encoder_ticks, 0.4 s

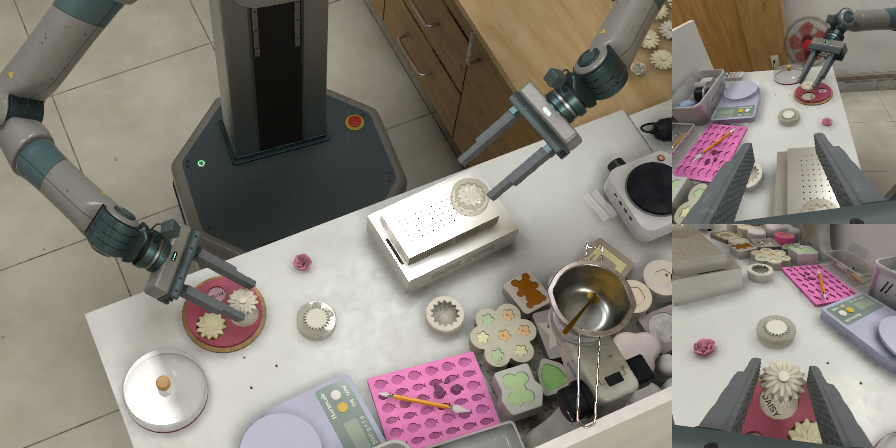R joints 7 49 -16 110 -97 51 -42, 569 -253 820, 45 70 -56, 84 -54 0, 54. L joints 66 68 -78 117 -59 35 -52, 554 179 993, 22 -85 -49, -97 -25 0, 70. Torso joints 711. Base. Camera 1384 -389 2545, -46 17 -87, 32 95 2
2127,2602,1865,3298,942,2632,1575,54,2804,2822,1161,3375,1381,2450,1459,70,711,0,0,2048

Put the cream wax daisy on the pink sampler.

2115,2585,1855,3266,946,2617,1533,49,2804,2822,1161,3375,1381,2450,1459,70,711,0,0,2048
